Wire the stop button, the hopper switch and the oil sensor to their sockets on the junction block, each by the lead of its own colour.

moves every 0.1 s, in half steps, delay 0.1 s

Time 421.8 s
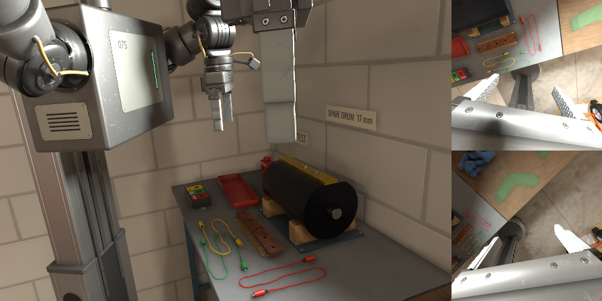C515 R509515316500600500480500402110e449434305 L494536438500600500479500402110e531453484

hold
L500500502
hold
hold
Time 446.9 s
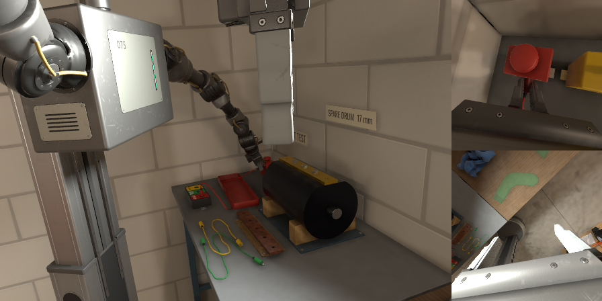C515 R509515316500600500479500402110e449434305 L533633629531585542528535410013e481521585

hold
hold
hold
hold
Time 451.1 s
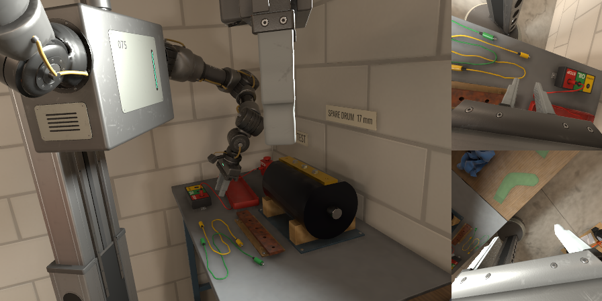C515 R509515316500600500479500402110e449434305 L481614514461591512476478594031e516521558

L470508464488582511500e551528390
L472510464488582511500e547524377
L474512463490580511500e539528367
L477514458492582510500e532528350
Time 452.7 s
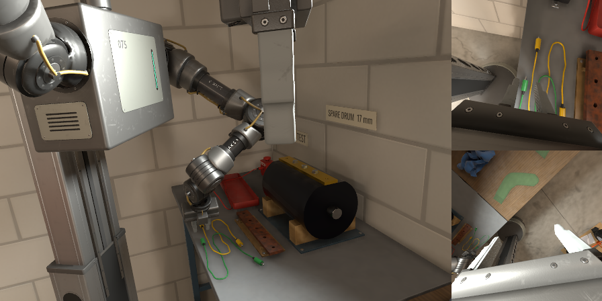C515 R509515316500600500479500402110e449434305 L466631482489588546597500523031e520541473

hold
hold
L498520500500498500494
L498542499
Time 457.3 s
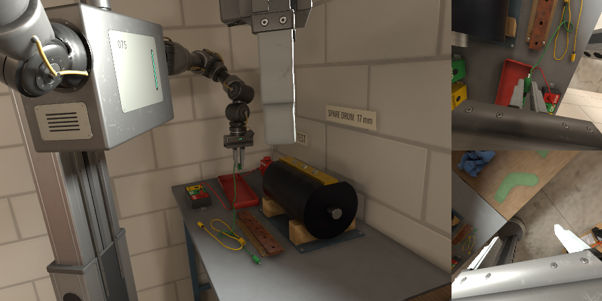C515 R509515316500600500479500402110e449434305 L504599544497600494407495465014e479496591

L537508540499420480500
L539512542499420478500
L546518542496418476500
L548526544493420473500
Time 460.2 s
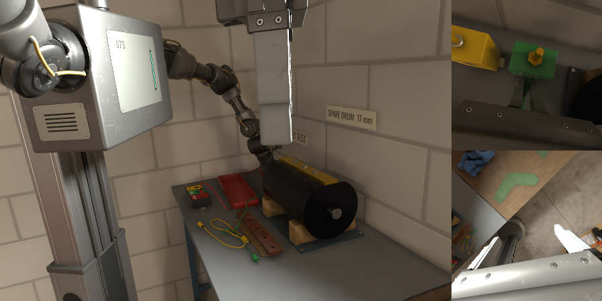C515 R509515315500600500479500402110e449434305 L550633574543589513529500404014e495514580

L520500507
L523500509
hold
L518500506
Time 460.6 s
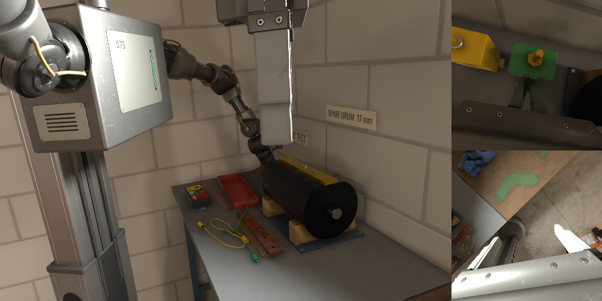C515 R509515316500600500479500402110e449434305 L551633574543589513529500404014e495514580

hold
hold
L507500502
L500500500
L498500500
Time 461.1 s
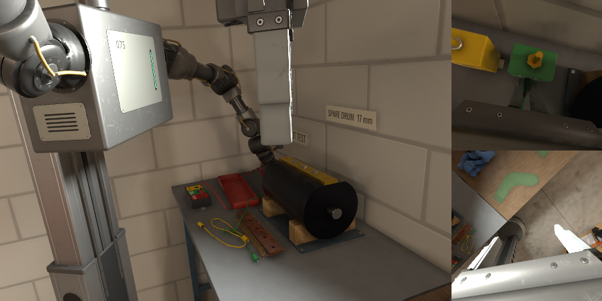C515 R509515316500600500479500402110e449434305 L551633575543589513530500404013e495514580

hold
hold
hold
hold
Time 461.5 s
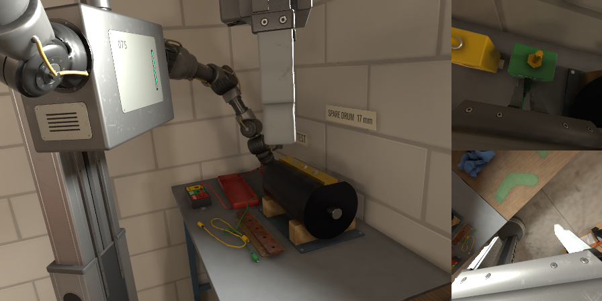C515 R509515316500600500479500402110e449434305 L551633575545588514530500405013e494514580

L500500500500500500518
L502500500
hold
hold
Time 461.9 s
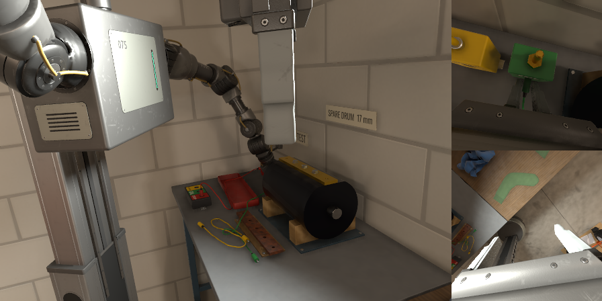C515 R509515316500600500479500402110e449434305 L551633575545588514530500405028e494514580

hold
L500500502
hold
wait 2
L489478497
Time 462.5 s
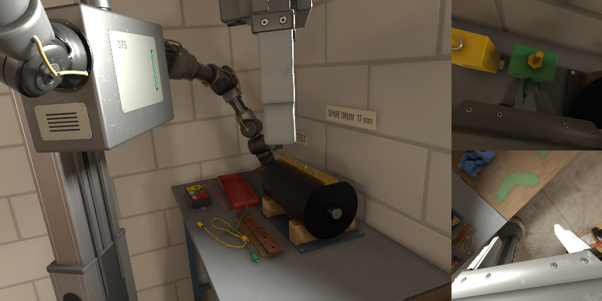C515 R509515316500600500479500402110e449434305 L551633575545588514530500405031e494515580

L476454494
L454424483503510503500
L439414472506526509500
L430424460512548516500
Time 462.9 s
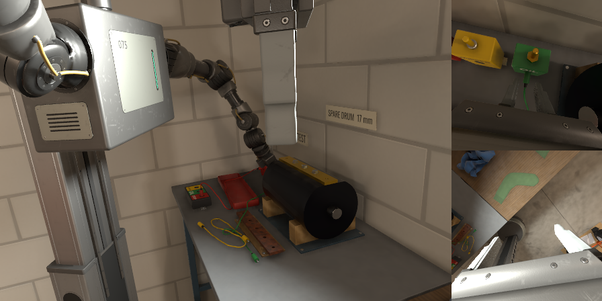C515 R510515316500600500479500402110e449434305 L545623573544589513526502403031e489509585

L427446456518566522500
L431468454519578526500
L437482454519580526500
L439490454517580527500
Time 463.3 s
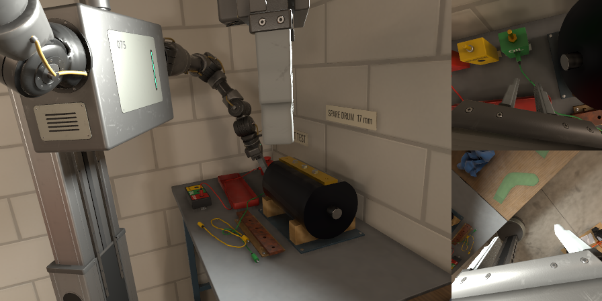C515 R509515316500600500479500402110e449434305 L531613564535593506481513403031e479500591

L439494454517580525500
L441498453515580525500
L441500453512582524500e522502490
L443504453510582524500e530502488
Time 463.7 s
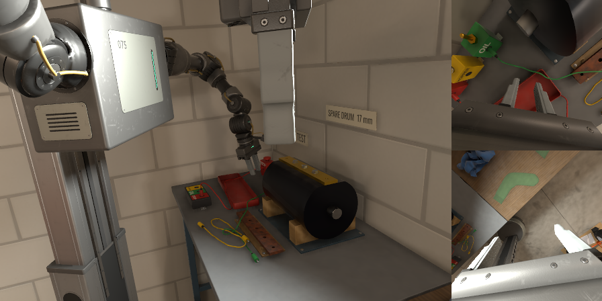C515 R509515316500600500479500402110e449434305 L519612555521598501431515429031e478499591

L444506456508580525500e536502487
L444510456508580525500
L446508458506582523500
L446510458504582524500
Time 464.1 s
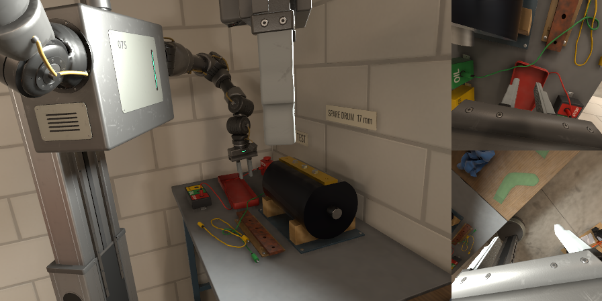C515 R509515316500600500479500402110e449434305 L508613546505600500403505478031e485500588

L447512460504580524500e547528472
L445514460502582524500e551532465
L447514460500582523500e553534458
L449516461500582523500e562530451
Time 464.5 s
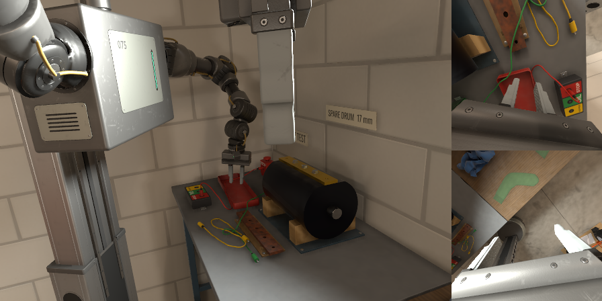C515 R509515316500600500479500402110e449434305 L498615538490599503406489533031e494505583

L450516463500580523500
L450516465498580523500
L452518465496580524500
L452520467496580524500e546556435
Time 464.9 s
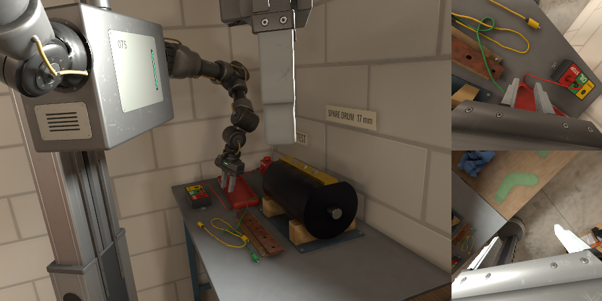C515 R509515316500600500479500402110e449434305 L488618531478597511440478577031e506511572

L452520467496580524500
L452520467494580524500
L454520466494580524500
L454522466492582525500
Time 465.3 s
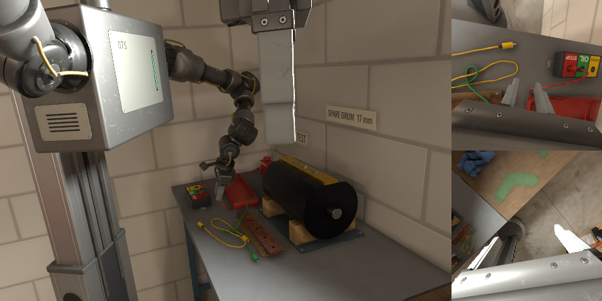C515 R509515316500600500479500402110e449434305 L479622524472593522494476597031e515522559

L452522467492582525500
L453524469492580525500e525554395
L455524468492580525500e521552387
L457522469492576525500e511550394
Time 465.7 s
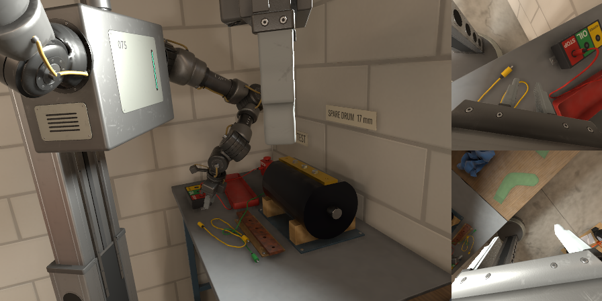C515 R509515316500600500479500402110e449434305 L469627518472590533549484586031e521534540

L459520469491570523500e499550407
L469516475492554518500e496538427
L479512483495538512500
L490506492497520505500
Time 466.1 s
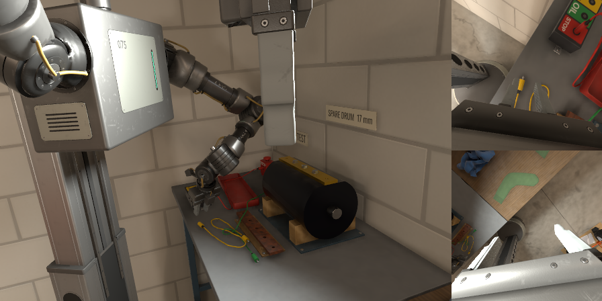C515 R509515316500600500479500402110e449434305 L463631512475588540582498557031e522543521

L495502497
hold
hold
hold
L500520498
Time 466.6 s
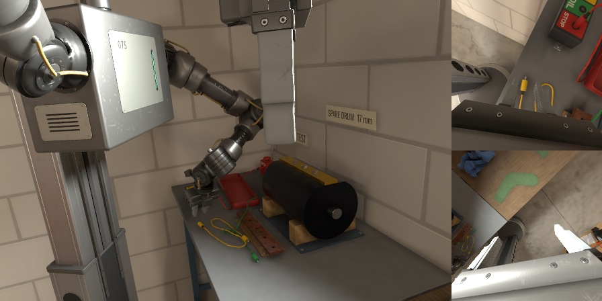C515 R509515316500600500479500402110e449434305 L462631512476588540586500552031e521545517

L501540498
L500550498
L500546498498498500500
L500540498
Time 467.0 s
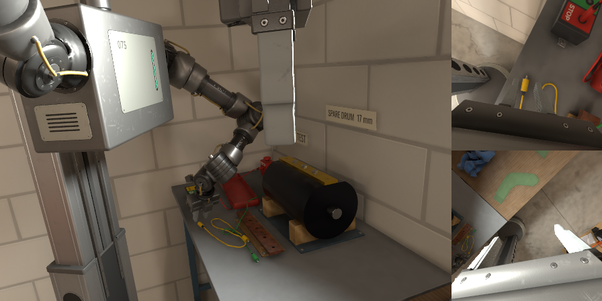C515 R509515316500600500479500402110e449434305 L462637511476588541585499552031e519548518

L502532500
L502518500500500500500
hold
hold
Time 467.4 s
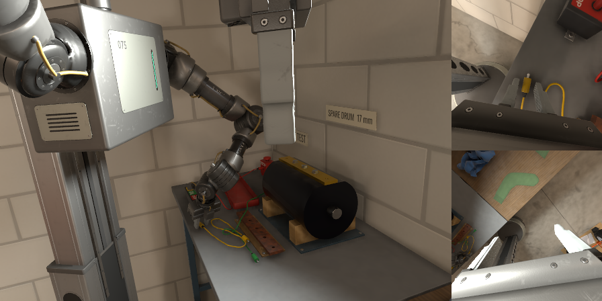C515 R509515316500600500479500402110e449434305 L462644511475588540585500553031e517550519

L498500500500500500468
hold
hold
L500500500
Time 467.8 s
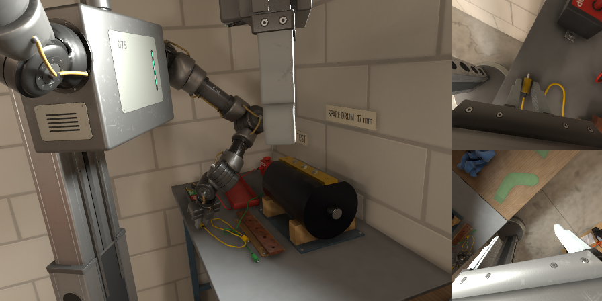C515 R509515316500600500479500402110e449434305 L462644511475588540585500553015e517551519

hold
hold
L497478511
L490456527
L480430552500494498500
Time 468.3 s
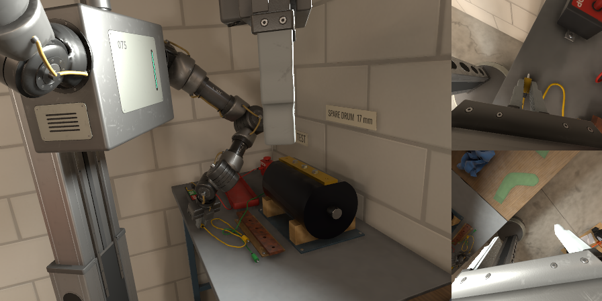C515 R509515316500600500479500402110e449434305 L462643512475588540585500552013e517550519

L471418573501484496500
L463410590504472491500
L460410597505460486500e489442614
L462412602506448484500e474426641
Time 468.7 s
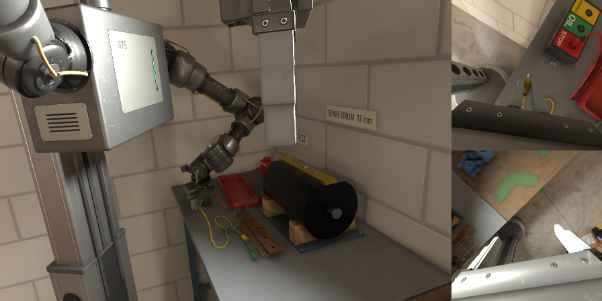C515 R509515316500600500479500402110e449434305 L457628524475589538580497560013e518543533

L468414603508440482500e448404670
L475424597507438480500e418386682
L480430592507438480500e389366674
L486440582507438480500e356362658
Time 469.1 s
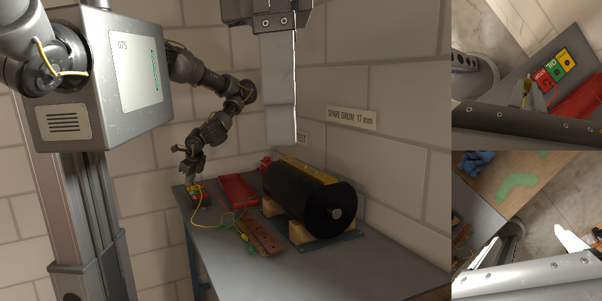C515 R509515316500600500479500402110e449434305 L450611544472591532551486585013e509525564

L490444575508438482500e317370641
L495446569508438482500
L500444572509432479500e278396578
L503442580513424476500e296396541
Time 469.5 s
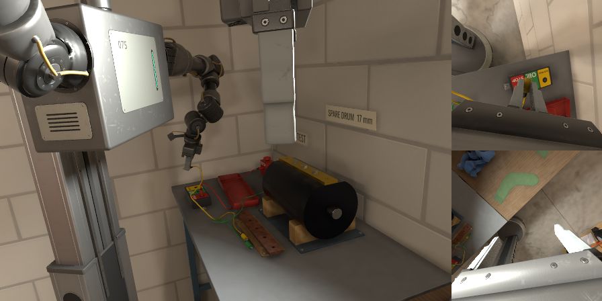C515 R509515316500600500479500402110e449434305 L449600559472593524509477597013e475499592

L512438588515420476500e320400512
L521440585514418474500e348416495
L529442581512420474500e372434485
L532444577512420474500e404450481
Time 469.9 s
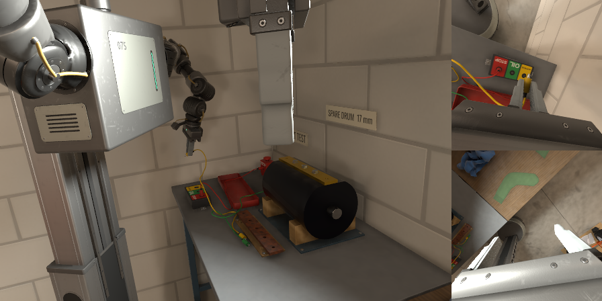C515 R509515316500600500479500402110e449434305 L451588575476596518455473585014e438481597

L537450575512420474500e427468481
L541454574512420472500e440478482
L546460569510420473500e462486487
L550466566510420473500e473496492
